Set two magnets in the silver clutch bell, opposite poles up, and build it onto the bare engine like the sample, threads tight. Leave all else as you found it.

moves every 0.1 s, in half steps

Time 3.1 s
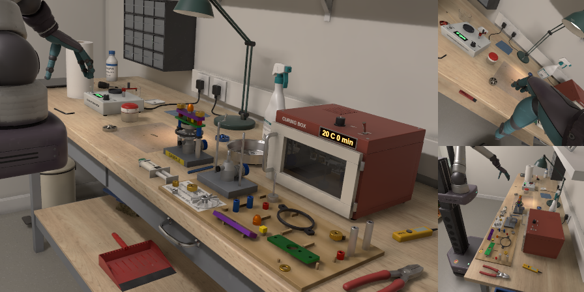C518 R394571591500600500579500562096t515488623i521606624m504606625r487607622l472604602e374471497

R500498497
hold
Ri501500500r500489501l500498501
Ri502500500m501500500r500458494l502476507
Rm502500500r502437467l506446496
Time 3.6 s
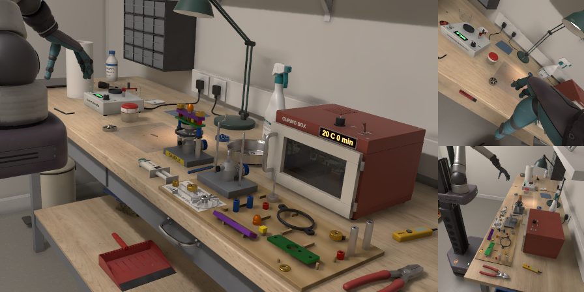C518 R394571591500600500579500562096t515488623i522605624m504606625r487588622l472597606e374471497

Rm502500500r503451448l507440468
Ri501500500r502479458l505464455
Rl501490466
Rl500501485
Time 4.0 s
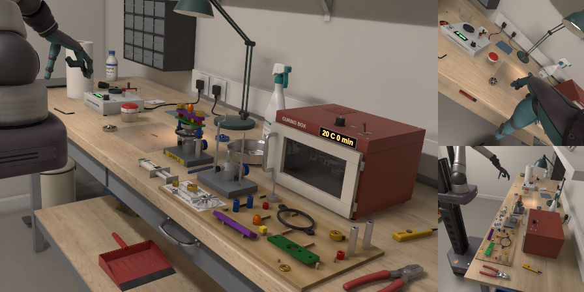C518 R394571591500600500579500562096t515488623i524605624m506606625r490539570l478538564e374471497

Rt500501500i500499500m500499500r500501495
R511496491t500512501i500485501m500488500l501501497
R527490484i500485501
R554480469t500514501i500488500m500488500l500500499
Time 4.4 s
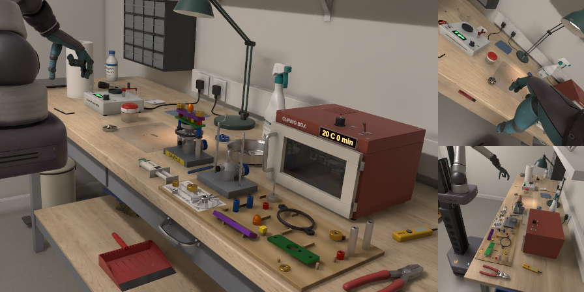C518 R396570590500600500579500562079t515499624i524591625m506595625r490540566l479539560e374470496

R582472454t500512500i500489500m500488500
R607462440t500513500i500495500m500488500
R627456429t500505500i500495500m500494500
R640452421t500504500i500496500m500495500
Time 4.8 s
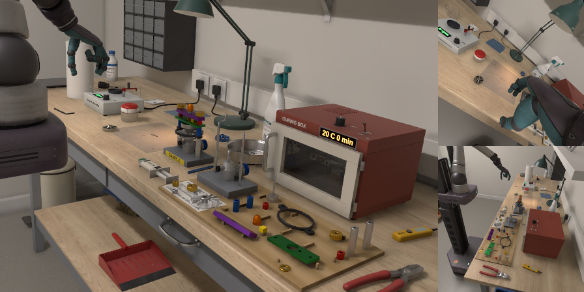C518 R413564581500600500579500562057t515511624i524583625m506583625r490540566l478539560e383464489

R647450417t500507500i500495500
R648450416t502526495i499487498m500488497r500500497l501500498
R645450416t500510499i500494500m500494499r500500499l501500499
R647450414t499492501i500504501m500502501r500500501l500500501
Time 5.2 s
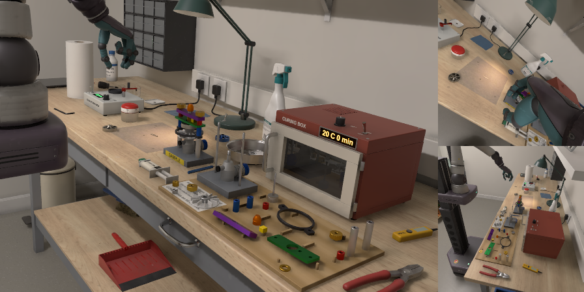C518 R437556568500600500579500562033t516527623i523574625m506575624r490540565l479539558e396458477

R645448416t499485502i501508501
R648448416l500500501
R645448416
R638452420
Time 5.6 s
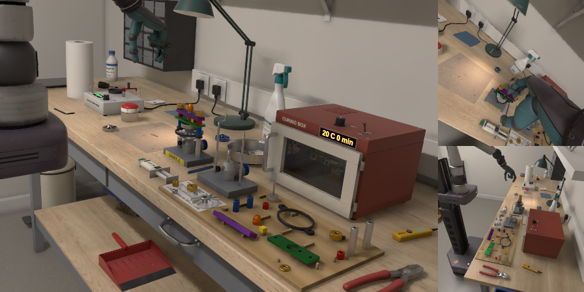C518 R457549557500600500579500562051t515514624i524580626m506580626r490540566l479539560e404456466

R624456429
R600464441
R573472457
R547484473
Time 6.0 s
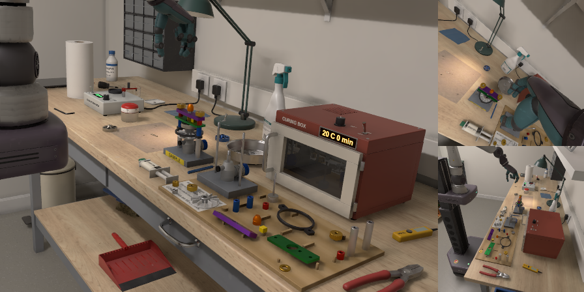C518 R476543547500600500579500562052t515514624i524581626m506580626r490540566l479539560e406456463

R524492484
hold
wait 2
R500498497
hold
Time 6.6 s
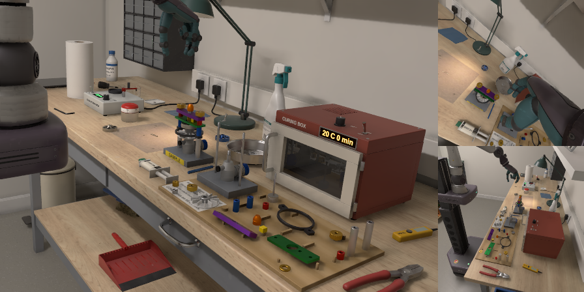C518 R478542546500600500579500562052t515514624i524581626m506580626r490540566l479539560e406456463

hold
R499498496
hold
R499498496
hold
R500498497
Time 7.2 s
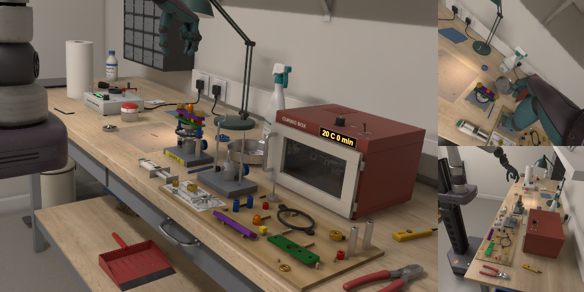C518 R478542545500600500579500562052t515514624i524581626m506580626r490540566l479539560e406456463

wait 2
B498500500
B489500498
B474500494
B462500491
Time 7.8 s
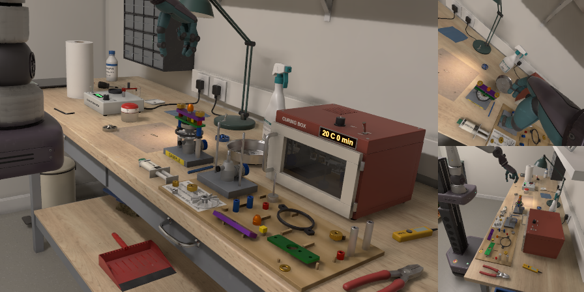C518 R475543542500600499579500561052t515514624i524581626m506580626r490540566l479539560e402456459

B461500491
B471500494
hold
hold
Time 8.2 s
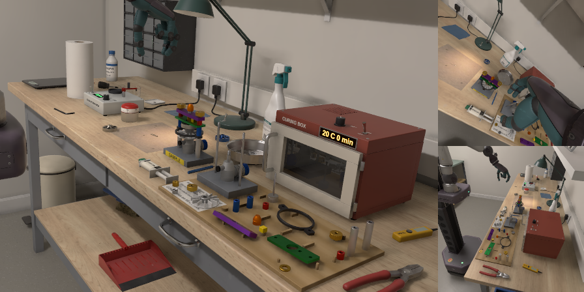C518 R465542531500600500580499560052t515514624i524581626m506580626r490540566l479539560e392456451

hold
hold
hold
hold
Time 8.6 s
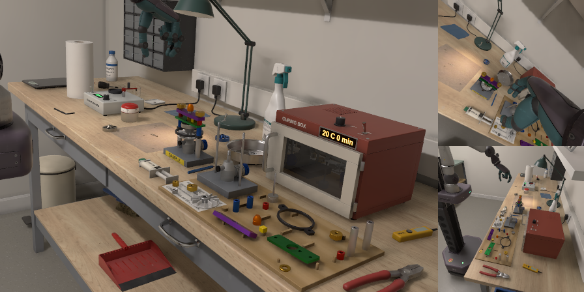C518 R467542533500600500580500560052t515514624i524581626m506580626r490540566l479539560e393456452

hold
hold
hold
R500502497
R500508497e500510500
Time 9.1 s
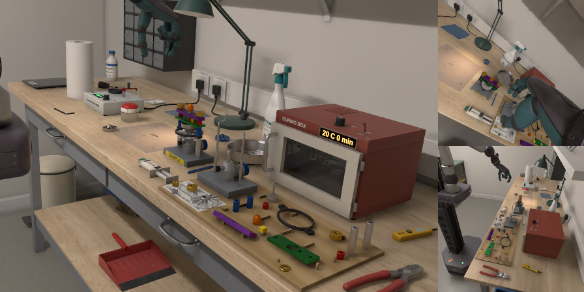C518 R467542533500600500580500560052t515514624i524581626m506580626r490540566l479539560e393456452

R500518497e500520500
R500530497e500534500
R500542497e500544500
R499554499e500552503
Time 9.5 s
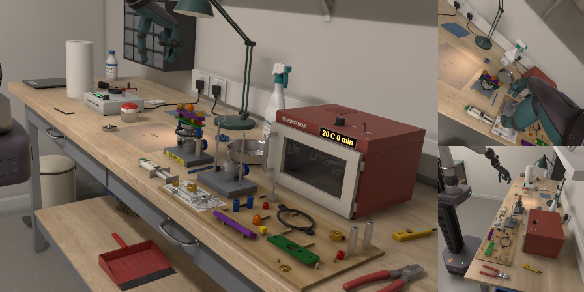C518 R467547533500600500580500560052t515514624i524581626m506580626r490540566l479539560e393461452

R500564497e500556506
R500564497e500558506
R500564497e499558504
R500560497e500558503
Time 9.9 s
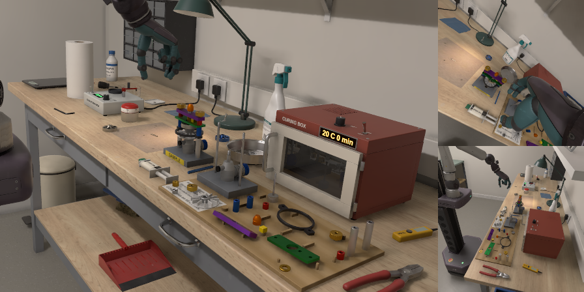C518 R467556533500600500580500560052t515514624i524581626m506580626r490540566l479539560e393469453

R500558497e500558500
R500556497e500558500
R500554497e501558499
R499556499e500558500
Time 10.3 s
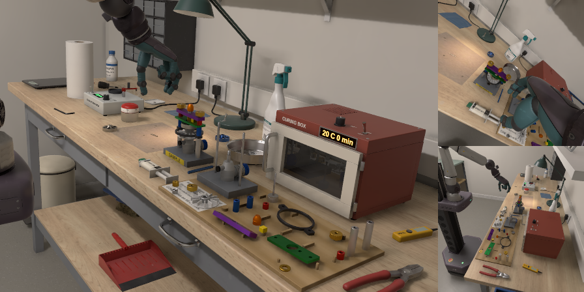C518 R467565533500600500580500560052t515514624i524581626m506580626r490540566l479539560e393479453

R500558497e500558500
R499556499e500558500
R500556497e500558500
R500554497e500558497
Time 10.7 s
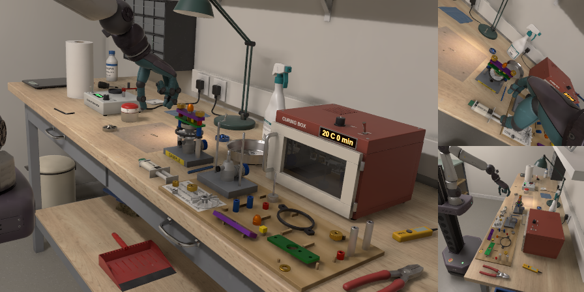C518 R467575533500600500580500560052t515514624i524581626m506580626r490540566l479539560e393488453

R500556497e501558499
R500556497e500558500
R500556497e500558500
R499556499e500558500
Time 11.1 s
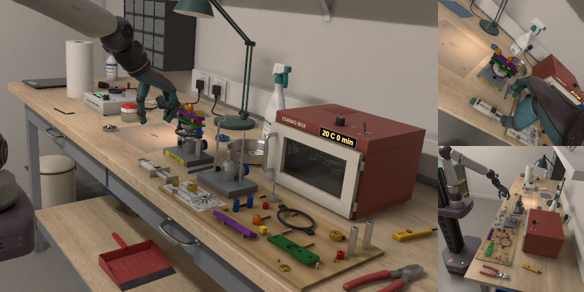C518 R467585533500600500580500560052t515514624i524581626m506580626r490540566l479539560e393497453

R500558497e500558500
R500558497e500558500
R500556497e500558500
R499554499e500558500
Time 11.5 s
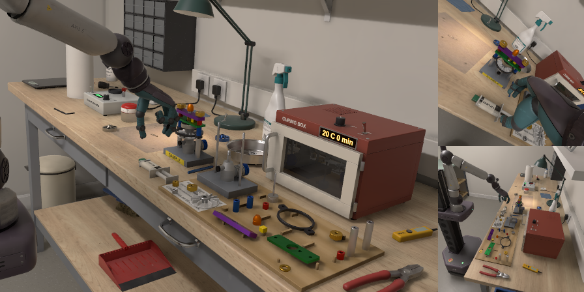C518 R467594533500600500580500560052t515514624i524581626m506580626r490540566l479539560e393506453

R499556499e500558500
R500554497e501558499
R500548497e501558493
R500536497e503550491
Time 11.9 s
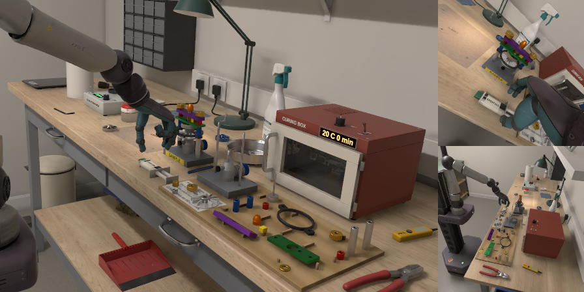C518 R467603533500600500580500560052t515514624i524581626m506580626r490540566l479539560e393515453

R500524497e501536493
hold
hold
hold
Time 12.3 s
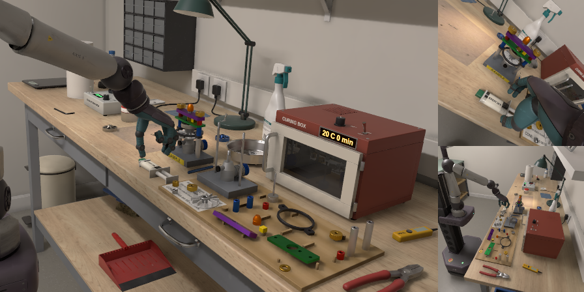C518 R467605533500600500580500560052t515514624i524581626m506580626r490540566l479539560e393520452

hold
R497514506
R495526511
R492536514
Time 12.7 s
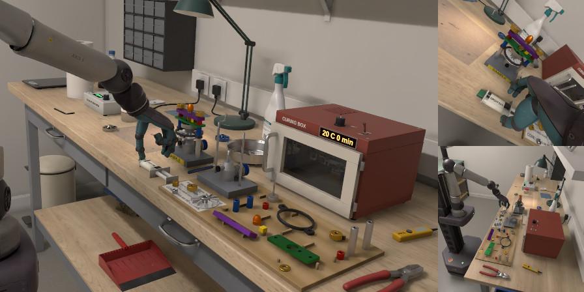C518 R466608534500600500580500560052t515514624i524581626m506580626r490540566l479539560e393520454

R493540513
R496538507
R497536503
R500532500
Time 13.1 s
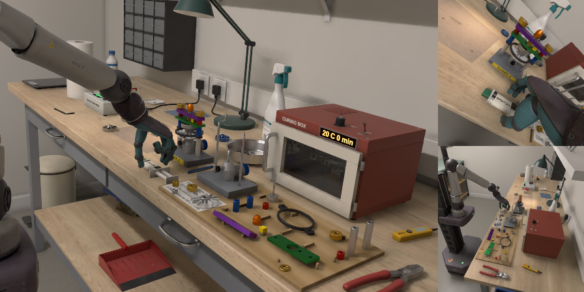C518 R465614536500600500580500560052t515514624i524581626m506580626r490540566l479539560e392520459

R499528499
R500520497
hold
hold
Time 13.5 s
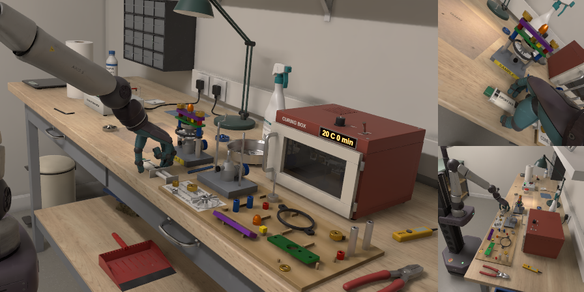C518 R465617536500600500580500560052t515514624i524581626m506580626r490540566l479539560e392521462

Rt500506500i500495500m500494500
hold
Ri500495500m500494500
Rt500504500i500494500m500494500
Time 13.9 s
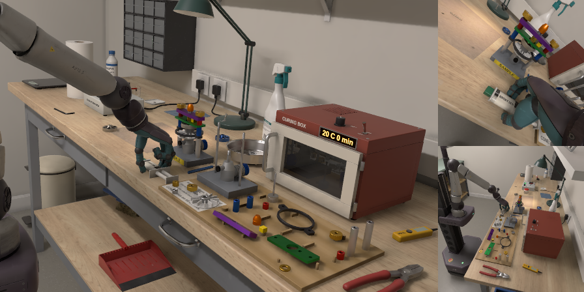C518 R466617536500600500580500560040t515519624i524575626m506573626r490540566l479539560e392521462

Rt500504500i500494500m500494500
Ri500494500m500494500
Rt500504500i500494500m500494500
Rt500499500i500494500m500499500
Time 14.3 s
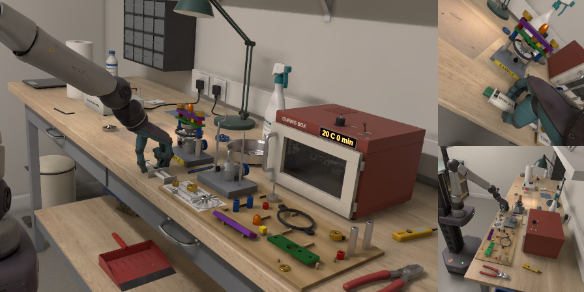C518 R466617536500600500580500560031t515522625i524568626m506567626r490540566l479539560e392521462

Rt500501500i500499500m500498499
Rt500506499i499498499m500496498r500500499l500500499
Rt501511498i499497499m500495498r500500497l501500497
Rt501514497i499495498m500494498
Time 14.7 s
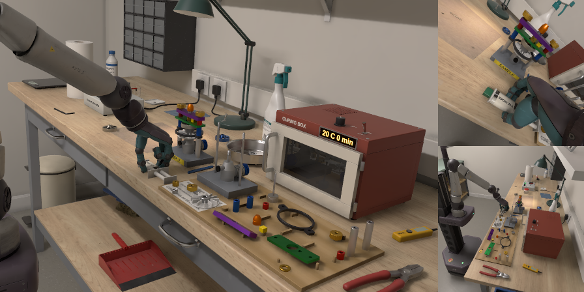C518 R466617536500600500580500560030t515522624i524567625m506567625r490540564l479539558e392521462

Rr500500497l501501497
Ri499494499m500493498r500500497l501500497
Rr500500497l500500498
Rr500500497l500500498
hold
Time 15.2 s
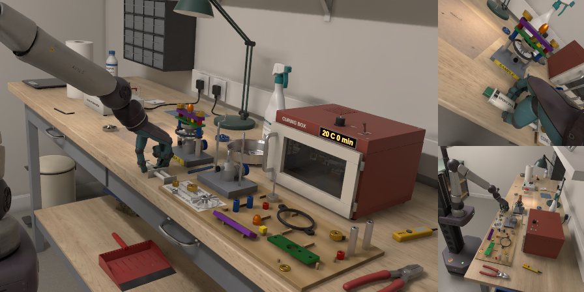C518 R466617536500600500580500560029t515523624i523567626m506566626r490540560l479540554e392521462

Rr500501497l500501498
hold
R499496499
R497486503r500501499l500501498
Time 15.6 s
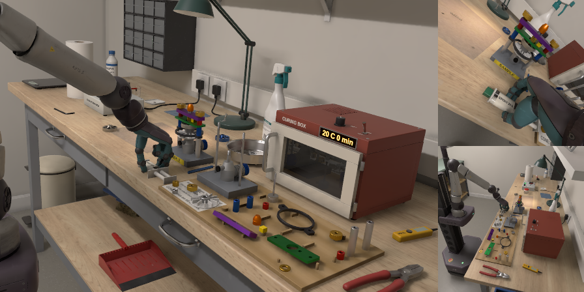C518 R465617536500600500580500560029t515523624i523567626m506566626r490541557l478540552e392521462

R490474510
R474476533
R455482557r499501499l500501500
R436492583
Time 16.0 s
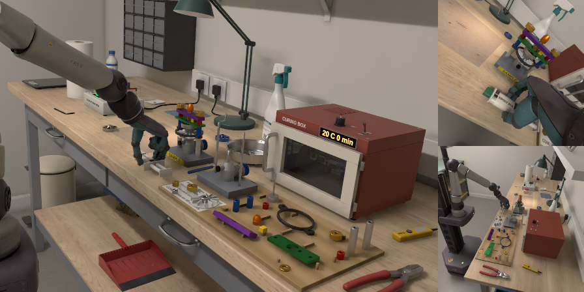C518 R461614542500600500580500560029t515523624i523567626m506566626r490542556l478542551e391521462

R424496601
R416498610
R413498613
R412498615
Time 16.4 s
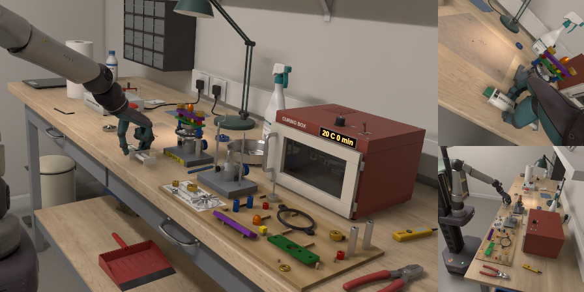C518 R448614559500600500580500559029t515523624i523567626m506566626r490542556l478542551e386523471

R413498613
R420500606
R431500591
R447506565
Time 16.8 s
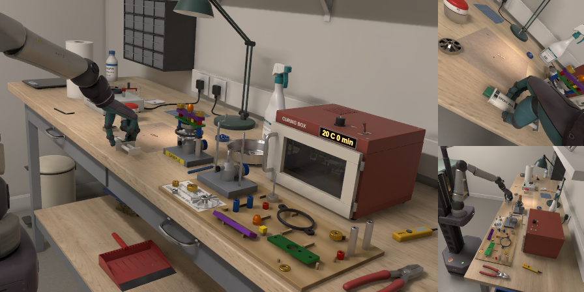C518 R436614576500600500580500560029t515523624i523567626m506566626r490542556l478542551e380527483

R465510544
R481516523
R490518510t500509499i500496499m500495499
R496514502t500503500i500499500m500498500
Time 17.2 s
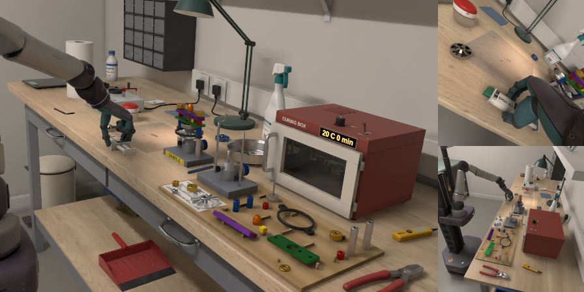C518 R432617580500600500580500560030t515522624i524567626m507566626r490542556l478542551e378529487

Rt500499500i500501500m500501500
R500502497t500497500i500503500m500503500
Rt500495500i500505500m500505500
Rt500489499i500513499m500514499r500499502l501498503
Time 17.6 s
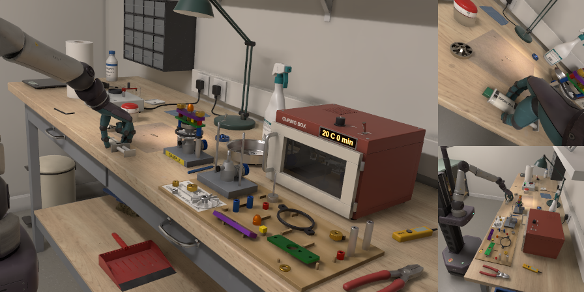C518 R432617580500600500580500560039t515518625i524571626m507571626r490542556l478542551e377530488

Rt500494500i500511500m500511500r500498506l500499503
Rm500507500r500500505l500499504
Rm500501500r500500503
Rt500501500r500500502
Rr500500502l501498503
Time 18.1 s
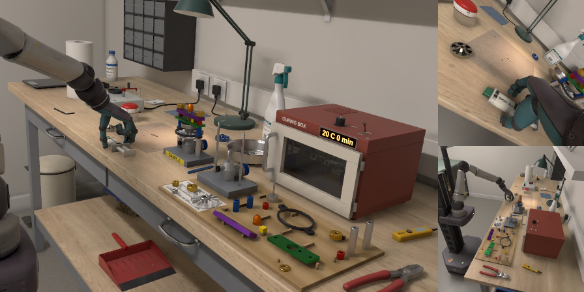C518 R432617580500600500580500560053t515513624i524581626m507580626r490541563l478540556e377530488

Ri500499500r500500502
Rr500500502l501499503
Rr500500502
hold
Rr500499501
hold
R500496497
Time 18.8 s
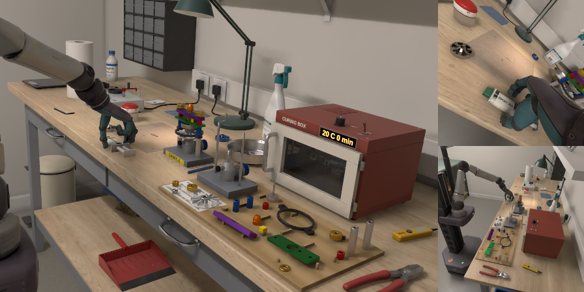C518 R432617580500600500580500560052t515513624i524580626m507580626r490540566l479539559e377530488

R500480497
R497462503t500497500i500503500m500503500
R490444526500496500500
R481438556500490500500
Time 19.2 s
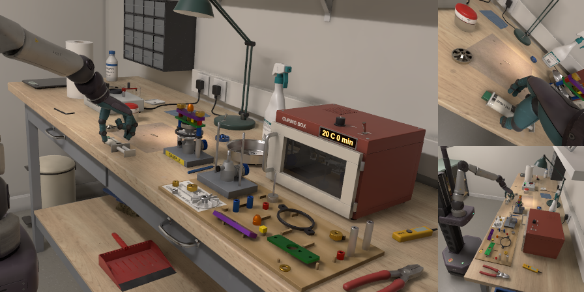C518 R432611582500600500580500560057t515511624i524582626m507583626r490540566l479539559e378529487

R468452596500480500500
R459470626500474500500
R451486643500470500500
R449496645501470501500
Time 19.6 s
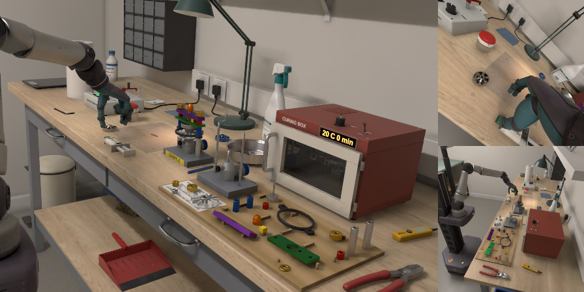C518 R425607602500600499571500571057t515511624i524583626m507583626r490540566l479539559e380534496

R455502630501472501500
R464506609501476501500
R473512576503484500500
R483518544
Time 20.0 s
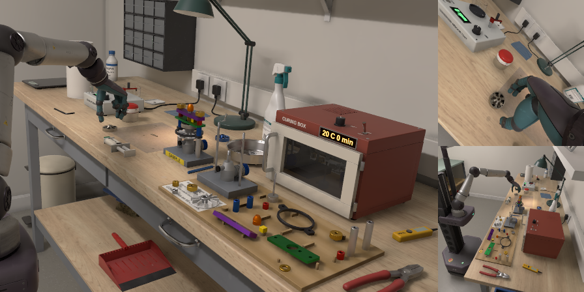C518 R419608619500600499562501579057t515511624i524583626m507583626r490540566l479539559e383543509

R491514522
hold
hold
hold
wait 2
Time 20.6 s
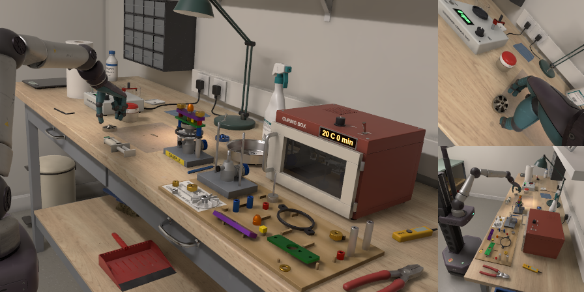C518 R419610621500600500561500579057t515511624i524583626m507583626r490540566l479539559e383545511

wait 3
R496510504e492512512
R493522510
R495532511
R496534507500502500500
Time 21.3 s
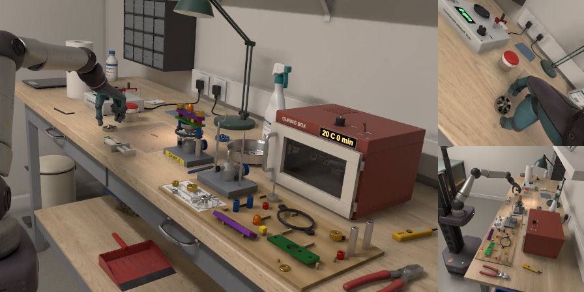C518 R418613622500600500561500579057t515511624i524583626m507583626r490540566l479539559e382547513

R499532501
R499528499t500506500i500496500m500495500
R499520499500500500500
Ri500496500m500494500
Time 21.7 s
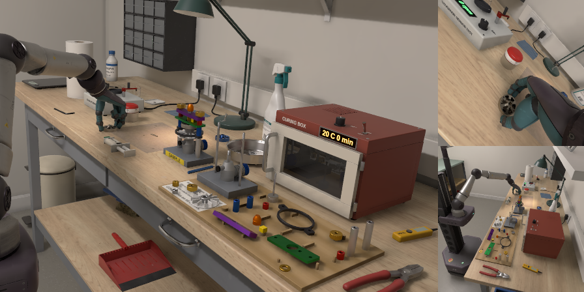C518 R418618623500600500562500579050t515515624i524580626m507579626r490540566l479539559e381549515

Rt500504500i500495500m500494500
Rt500504500i500495500
Rt500499500i500494500m500499500
R498504496t500500499i500499500m500499500
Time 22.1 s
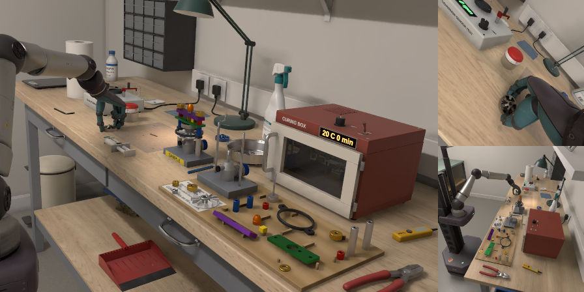C518 R418618623500600500562499579045t515516625i524575626m507576626r490540566l479539559e381549515

Rt500505499i500497499m500497499r500500499
Rt501511499i499495499m500495499r500500497l500500498
Rl501500497
R498500496r500500497
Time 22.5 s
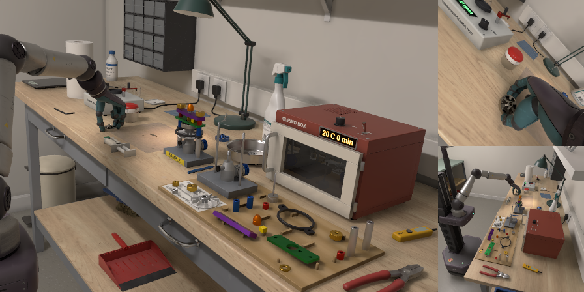C518 R418618623500600500562499579043t515517624i524575625m507575625r490540564l479539557e381549515

R500484497i500495499m500495499r500500497l501501497
R501466493r500500497
R511444474r500500497l500500498
R525432447500498500500r500501497l500500498
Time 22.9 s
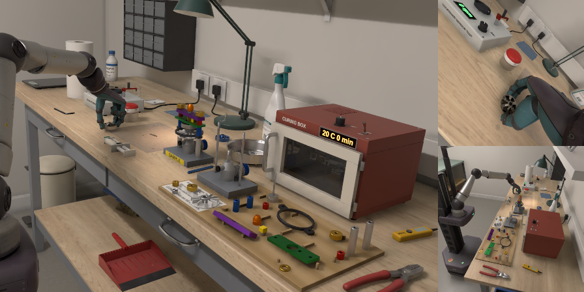C518 R418614622500600500561500579043t515517624i524574625m507575625r490540560l479540554e382547513

R545444408
R561462376500496500500
R572482353500496500500r500501498l500501498
R576492343500494500500
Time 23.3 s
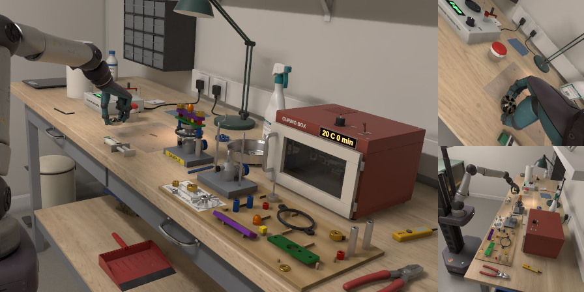C518 R427607606500600500560500580043t515517624i524574625m507575625r490541558l479540552e385535500

R578498340
R578500340500494500500r500501499l500501499
R577500339
R577498339499494501500
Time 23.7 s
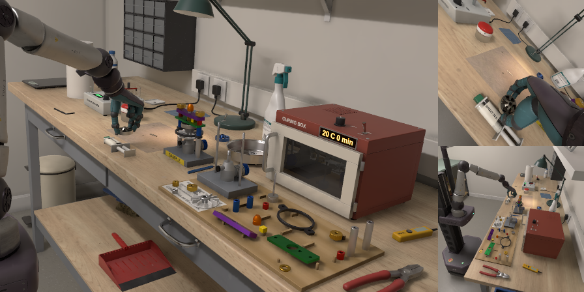C518 R440607581500600501558499582043t515517624i524574625m507574625r490542556l478541551e390525481

R577498339
R578498340499496499500
R577498342499496499500
R577498339499494499500
